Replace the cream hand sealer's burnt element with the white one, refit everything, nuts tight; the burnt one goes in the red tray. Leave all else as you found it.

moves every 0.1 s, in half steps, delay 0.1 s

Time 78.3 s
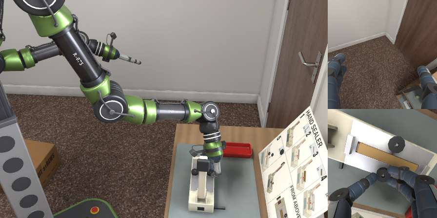C536 R538734460499600501447499585016t500483644i512518646m488514646e450648450 L452681586551557564578500437126t500575645i512426647m488426647e336643517

R494498498499358496500
R495498496499372496500
R495498496499388496500
R497498497499420496500
hold
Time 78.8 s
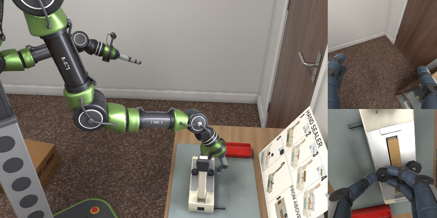C536 R538734461498600500401499511016t500482645i512517645m488514646e440650446 L452681586551557564578500437126t500575645i512426647m488426647e336643517

hold
R497498495501492498500
hold
hold
hold
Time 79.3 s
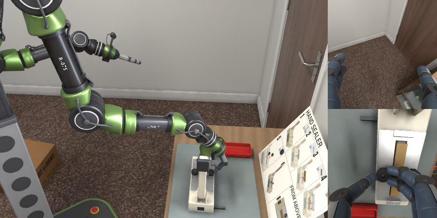C536 R538734461500600500400500497016t500482645i512517646m488514646e439650446 L452681586551557564578500437126t500575645i512426647m488426647e336643517

R498498499
hold
hold
hold
R498498499
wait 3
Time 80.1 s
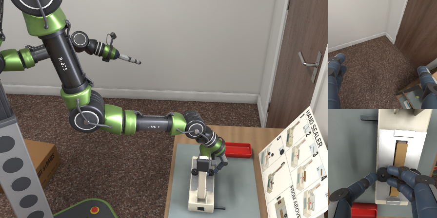C536 R538734461500600500400500497016t500483644i512518646m488515646e440650446 L452681586551557564578500437126t500575645i512426647m488426647e336643517

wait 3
Rt500511496i500496499
hold
R498498499500502500500t500506498i500497499m500496499
R497498497500506500500t500501500i500499500m500499500
R495498494500520500500t500498500i500501500m500501500
R495498494502548501500t500497500i500502500m500502500
R495498494502578501500
R497498497500606500500i500501500
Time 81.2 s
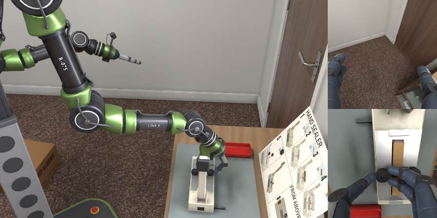C536 R537734460499600500401499517022t500479645i512519646m488517646e440650446 L452681586551557564578500437126t500575645i512426647m488426647e336643517

R499498497498628499500
R501498498498646499500i500499500
R503496499499656497500t500503500
R503494499497662497500t500502500
R501496498496662499500t500502499m500499499
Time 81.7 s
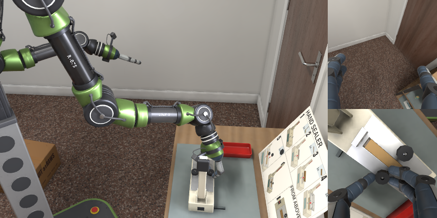C536 R537734460499600501446498584022t500479645i512519646m488518646e449649450 L452681586551557564578500437126t500575645i512426647m488426647e336643517

R499496497497662501500
R498496499499662502500
R498496499499662502500t500499500
R496496499499662502500
R496494499499640504500
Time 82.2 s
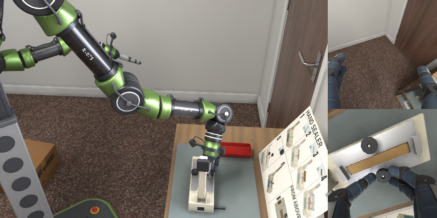C536 R537734460502600500550499587022t500479644i512519646m488518646e468641455 L452681586551557564578500437126t500575645i512426647m488426647e336643517

R496494499501596504500m500498500
Rm500499500
hold
Ri500499499
hold
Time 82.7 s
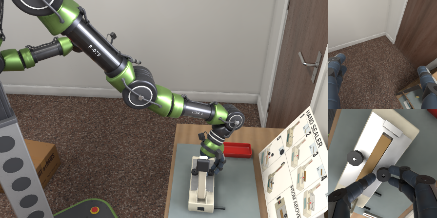C536 R537734460500600499587500550022t500479644i512520646m488518646e479636454 L452681586551557564578500437126t500575645i512426647m488426647e336643517

hold
R497498501500498500500t500502501i500501501m500502501
R497498501500496500500i500502501
R497498501500490500500t500503501
R498498499501478498500t500501500i500499500m500499500
R498498499501440498500t500504499i500495499m500495499
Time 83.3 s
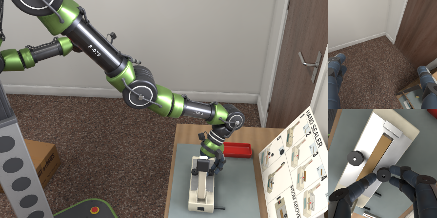C536 R537734460500600500585501552022t500481645i512521647m488519647e478636454 L452681586551557564578500437126t500575645i512426647m488426647e336643517

R498498499501398498500t500508497i500491498m500491498
R498498499500366500500t500510496i500490497m500490497
R498496499498350499500m500493497
R498496499498344499500t500511496m500492498
R498496499498340499500
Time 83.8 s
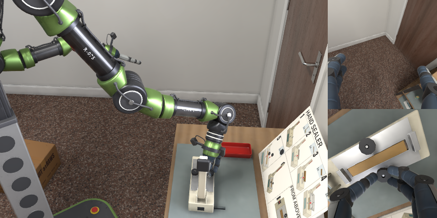C536 R538734460500600501529499596016t500483645i512517646m488515646e465643454 L452681586551557564578500437126t500575645i512426647m488426647e336643517

R498494499498340499500
R496494499497340497500m500492497
R496494501497342497500
R496494501499346497500
R496494499499358497500
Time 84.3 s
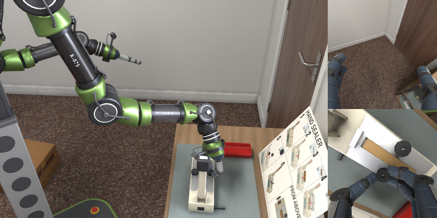C536 R538734460498600501430499571016t500483645i512517646m488515646e447649449 L452681586551557564578500437126t500575645i512426647m488426647e336643517

R496494499499370496500
R496494499500386494500
R499494497502420494500
R499494497
hold
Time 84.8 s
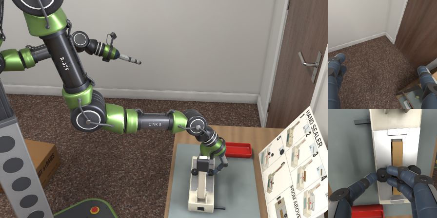C536 R538734460499600499400499502016t500482645i512516646m488515646e440650446 L452681586551557564578500437126t500575645i512426647m488426647e336643517

R499494497501494498500
hold
hold
R497496497502504501500t500509497i500496499m500494498
R497498497502514501500t500503499i500499500m500498499
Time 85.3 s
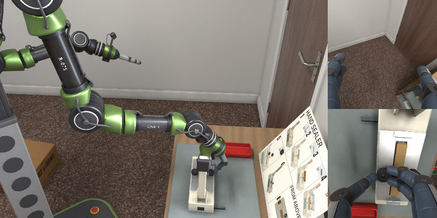C536 R538734460500600499400500497016t500482645i512516646m488515646e439651446 L452681586551557564578500437126t500575645i512426647m488426647e336643517

R497498497502542501500t500499500i500501500m500501500
R497498497502572501500t500498500i500502500m500502500
R497500497500598500500t500497500i500503500m500503500
R496500499500622500500
R499500497498642499500i500501500
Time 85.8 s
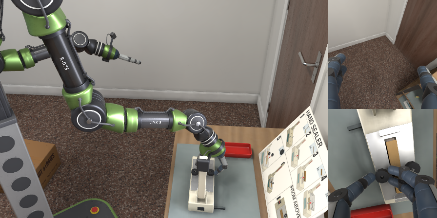C536 R537734460499600500409499541024t500478646i512519646m488518647e442650447 L452681586551557564578500437126t500575645i512426647m488426647e336643517

R503498499499654497500
R503496499499660497500
R503496499498662499500t500501500
R501496498497662501500i500501500m500502500
R498496499497662501500
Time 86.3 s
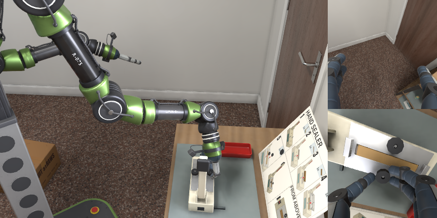C536 R537734460501600501491499600024t500479645i512519646m488520647e459645453 L452681586551557564578500437126t500575645i512426647m488426647e336643517

R496496499499662502500t500499500
R496496499499662502500t500499500i500501500
R494496498501652504500
R494496498501610504500
hold
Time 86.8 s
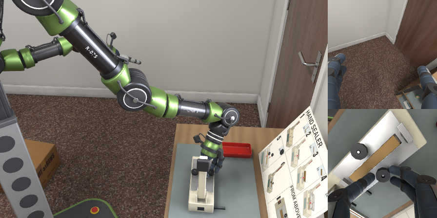C536 R537734460501600499580499559026t500478645i512521646m488521647e476637454 L452681586551557564578500437126t500575645i512426647m488426647e336643517

R496496501501526503500
hold
hold
hold
Rt500505500i500496500m500495500
R497498501500496500500
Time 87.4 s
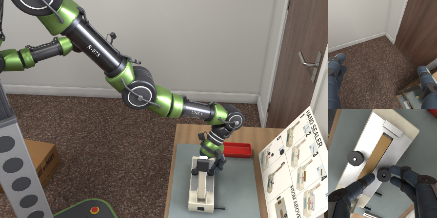C536 R537734460500600500587500550026t500478645i512521646m488521647e478636454 L452681586551557564578500437126t500575645i512426647m488426647e336643517

R498498499500490500500t500505500i500496500m500495500
R498498499500478500500t500501499i500499499m500499499
R498498499500440500500t500505497i500496498m500496498
R498498499500398500500t500509496i500492497m500493497
R498496499500366500500i500491497
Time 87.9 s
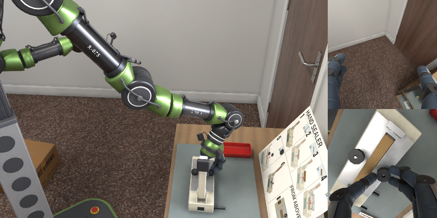C536 R537734460500600500576500564018t500483644i512520646m488517646e475638455 L452681586551557564578500437126t500575645i512426647m488426647e336643517

R497496501500350500500t500509497i500491497m500493498
R498494499498342499500m500494498
R498494499498340499500
R498494499496338499500i500492498
R496494501497340497500
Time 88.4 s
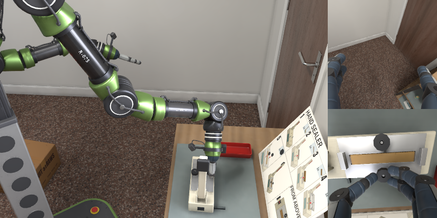C536 R538734460499600501487499599017t500483644i512518646m488516646e457646453 L452681586551557564578500437126t500575645i512426647m488426647e336643517

R496492501499342497500
R496492499499346497500
R496492499499356496500
R496492499499370496500
R498494499500386494500
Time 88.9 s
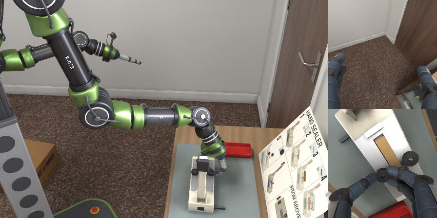C536 R538733460498600500408498539016t500482645i512517646m488515646e442650447 L452681586551557564578500437126t500575645i512426647m488426647e336643517

R499496497502420494500
hold
hold
R499496497501494498500
hold
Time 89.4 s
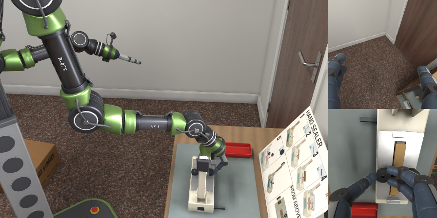C536 R538733460500600500400500497016t500482645i512517646m488515646e439651445 L452681586551557564578500437126t500575645i512426647m488426647e336643517

hold
R498488499
R498478499
R498470499
R498470499
